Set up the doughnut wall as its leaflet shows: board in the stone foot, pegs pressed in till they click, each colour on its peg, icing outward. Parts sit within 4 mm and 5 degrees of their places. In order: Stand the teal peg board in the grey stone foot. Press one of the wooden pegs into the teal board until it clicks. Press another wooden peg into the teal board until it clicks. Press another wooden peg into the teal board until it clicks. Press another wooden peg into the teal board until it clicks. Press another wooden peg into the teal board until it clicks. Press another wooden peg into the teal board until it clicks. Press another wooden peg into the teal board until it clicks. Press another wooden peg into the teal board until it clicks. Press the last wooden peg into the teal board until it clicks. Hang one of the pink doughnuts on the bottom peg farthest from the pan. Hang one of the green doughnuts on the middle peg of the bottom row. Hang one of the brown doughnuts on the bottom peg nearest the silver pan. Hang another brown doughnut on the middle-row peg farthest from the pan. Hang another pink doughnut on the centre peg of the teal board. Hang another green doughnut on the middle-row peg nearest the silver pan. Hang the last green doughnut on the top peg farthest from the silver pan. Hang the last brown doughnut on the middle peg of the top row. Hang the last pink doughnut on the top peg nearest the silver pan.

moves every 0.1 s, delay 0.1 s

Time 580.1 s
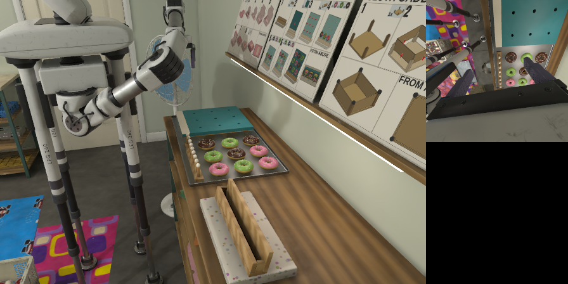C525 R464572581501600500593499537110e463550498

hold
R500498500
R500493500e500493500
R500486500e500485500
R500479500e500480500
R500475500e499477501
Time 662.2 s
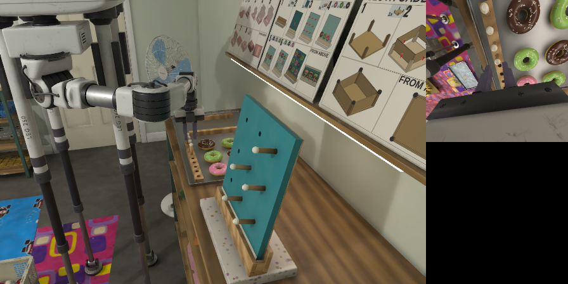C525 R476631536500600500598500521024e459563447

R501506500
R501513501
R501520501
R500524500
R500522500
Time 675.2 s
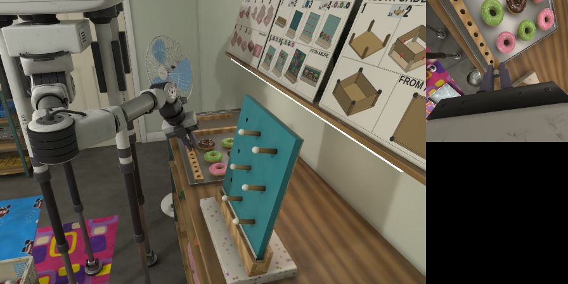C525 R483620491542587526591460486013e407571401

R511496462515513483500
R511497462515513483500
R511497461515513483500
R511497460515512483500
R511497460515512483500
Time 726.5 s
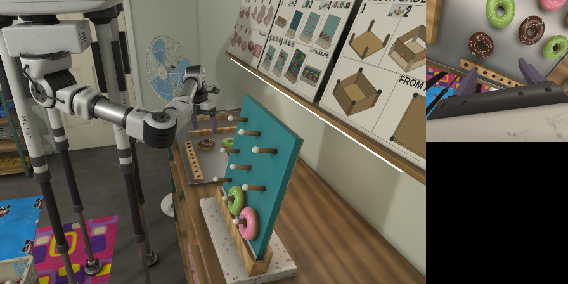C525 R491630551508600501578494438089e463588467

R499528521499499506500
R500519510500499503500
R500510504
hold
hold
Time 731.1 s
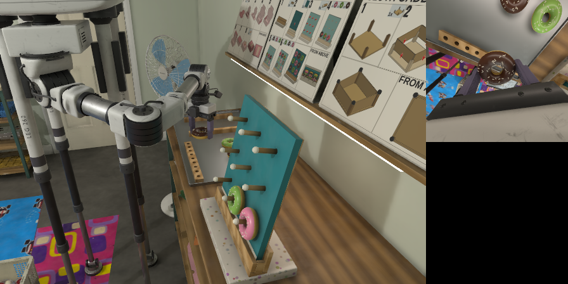C525 R487621520501600500579500438074e453574437

R499491446502500492500e459497453
R501493453504500485500
R504494458505500479500
R504494461506500476500
R504494462506500476500
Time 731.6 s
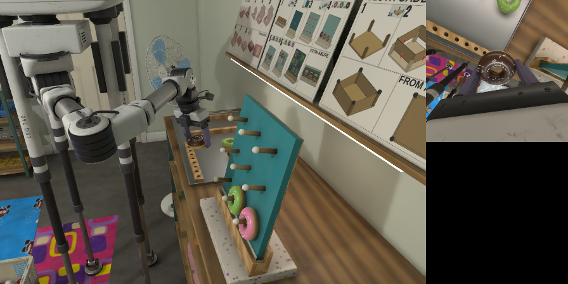C525 R487616489527596506576483438074e421574408

R505495462506500475500
R505495462507500475500
R504495461507500475500e418540492
R504495461506499475500e418545504
R505496461506499475500e421549517
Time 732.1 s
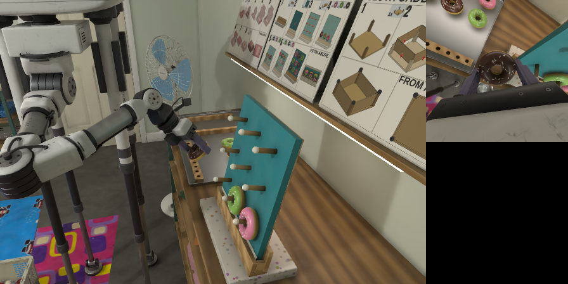C525 R488613468567573515562457435074e378593401

R505497461506500475500e427543524
R506501461506500475500e437532526
R506505463506500476500e450519522
R509511467505500480500e469508514
R511515473504500485500
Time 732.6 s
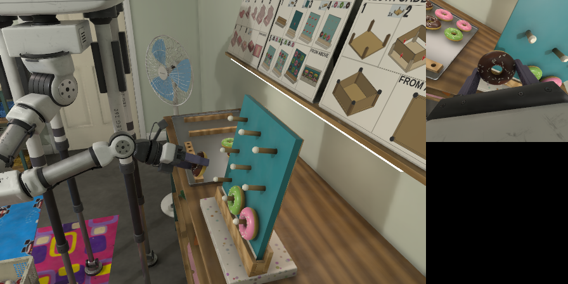C525 R490614447591534521539440430074e349607414

R510513484503500491500
R507508494
R504503500500500499500
R502500500
hold
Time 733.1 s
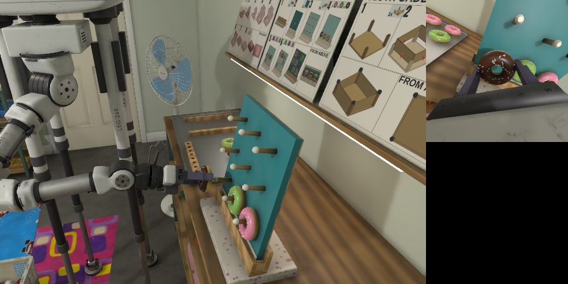C525 R494619441595523522532437429074e350607413

hold
R502500501
R506501501
R512503503501499500500
R517504505
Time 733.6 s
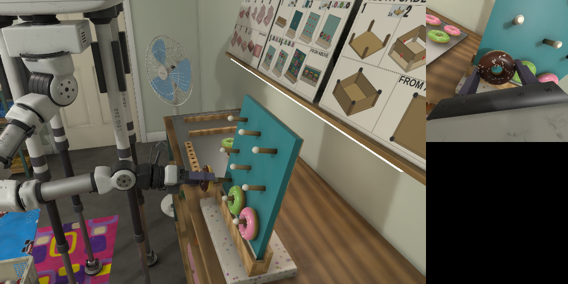C525 R496619441595523522532437429074e351608413

R521505505
R523506506
R521506506
R517505505
R511505503
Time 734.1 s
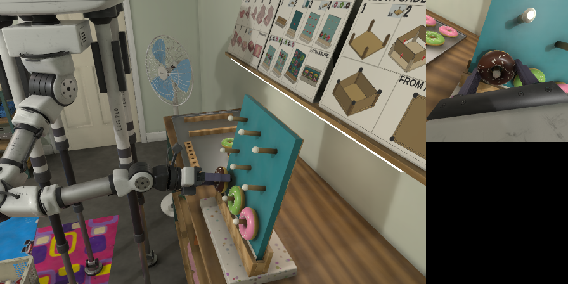C525 R507622444595523523533438429074e362614414

R506504502
hold
R501501500
hold
hold
R500500500
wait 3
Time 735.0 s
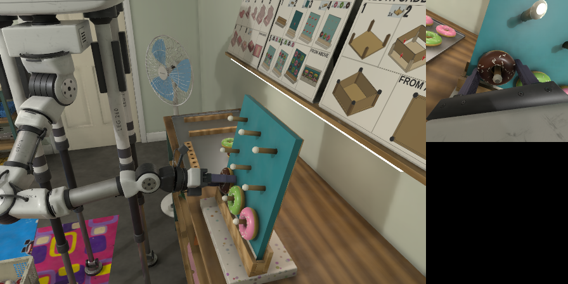C525 R510623445595523523532438429074e365616415

R501500500500500500515
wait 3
R500500500
hold
R498500499
R495499498
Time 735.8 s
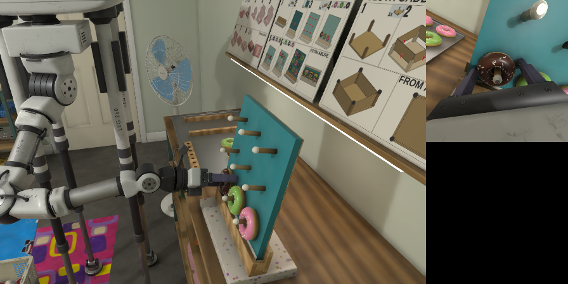C525 R510623445595523523532438429089e366616415

R488496497
R478494495
R470492497499500502500
R466491506498500506500
R469492520498500510500
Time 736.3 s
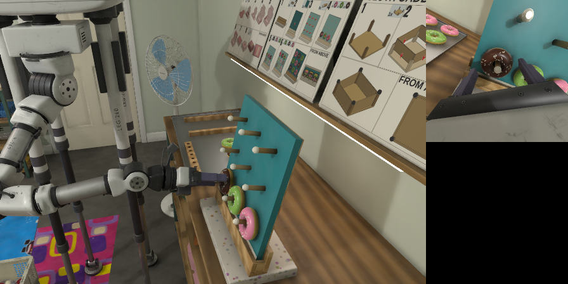C525 R499620444594525523534438429089e353612415

R479494536496500515500e504507504
R490497547495500519500
R501501553495500520500
R509504555495500521500
R514506555495500521500
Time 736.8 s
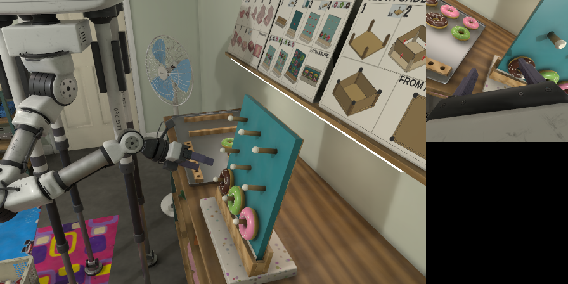C525 R492619463584551520549445433089e365616415

R516507554494500521500e597484502
R517508553494501521500e597478512
R518508554494501520500
R519510554494500520500
R520511553495499521500
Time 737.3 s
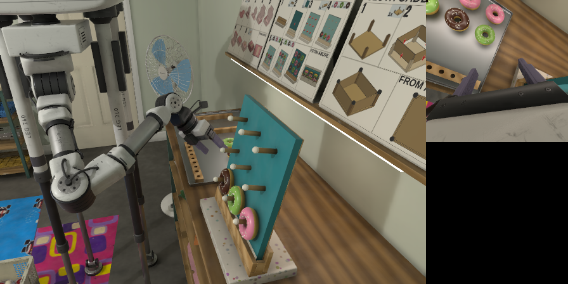C525 R502622492558580513567462436089e416608418

R520511553495500521500
R521513552494500520500
R521516551494500520500
R520519548495500519500
R518523543496500517500
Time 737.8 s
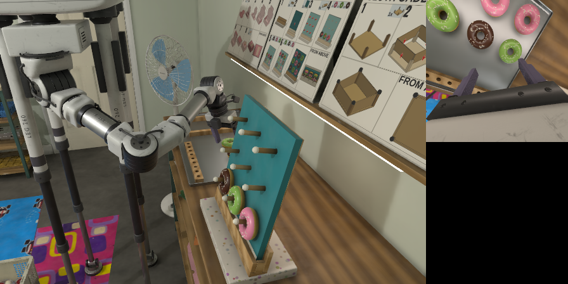C525 R514629520522597505577486438089e452595446

R515525535497500513500
R510521523498500508500e510500537
R506515512499500504500
R503508504
hold
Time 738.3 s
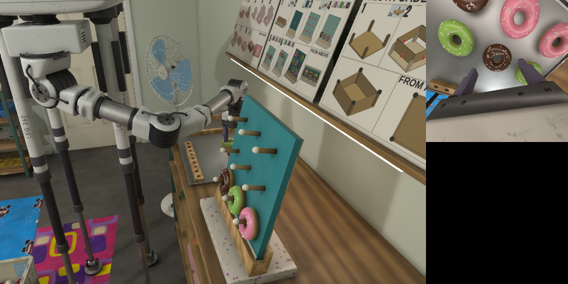C525 R522639537499600500578501438089e462592469

hold
hold
hold
R500501500
hold
hold
